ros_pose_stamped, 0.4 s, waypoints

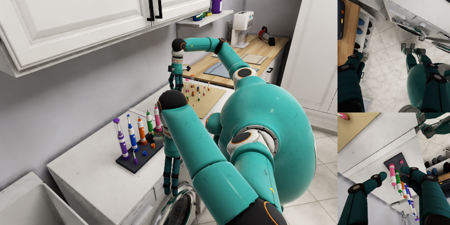R 402 -248 249, 11 21 -97, -68 73 8, 29, tips 0 -24 145, 12 23 146, -12 22 146. L 246 312 277, 0 1 -100, 0 -100 -1, 126, tips 0 75 145, 12 -74 147, -12 -74 147. Base. Camera 120 717 772, 27 -79 -55, -96 -27 -7
right_pose: {position: {x: 0.4023, y: -0.2478, z: 0.2492}, orientation: {x: -0.358, y: 0.926, z: 0.078, w: 0.088}}
right_gripper: {position: 0.0289}
right_thumb: {thumb_x: 0.0000, thumb_y: -0.0237, thumb_z: 0.1449}
right_index: {index_x: 0.0115, index_y: 0.0226, index_z: 0.1464}
right_middle: {middle_x: -0.0115, middle_y: 0.0220, middle_z: 0.1464}
left_pose: {position: {x: 0.2457, y: 0.3118, z: 0.2773}, orientation: {x: -1.000, y: -0.001, z: 0.000, w: 0.004}}
left_gripper: {position: 0.1261}
left_thumb: {thumb_x: 0.0000, thumb_y: 0.0751, thumb_z: 0.1454}
left_index: {index_x: 0.0115, index_y: -0.0741, index_z: 0.1465}
left_middle: {middle_x: -0.0115, middle_y: -0.0741, middle_z: 0.1465}
base: {forward: 0.0000, left: 0.0000, turn_left: 0.000}

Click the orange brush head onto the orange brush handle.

right_pose: {position: {x: 0.3718, y: -0.3879, z: 0.2152}, orientation: {x: -0.311, y: 0.943, z: 0.049, w: 0.110}}
right_gripper: {position: 0.0291}
right_thumb: {thumb_x: 0.0000, thumb_y: -0.0238, thumb_z: 0.1449}
right_index: {index_x: 0.0115, index_y: 0.0223, index_z: 0.1464}
right_middle: {middle_x: -0.0115, middle_y: 0.0224, middle_z: 0.1460}
left_pose: {position: {x: 0.2458, y: 0.3121, z: 0.2771}, orientation: {x: -1.000, y: -0.001, z: 0.000, w: 0.005}}
base: {forward: 0.0000, left: -0.0001, turn_left: 0.000}
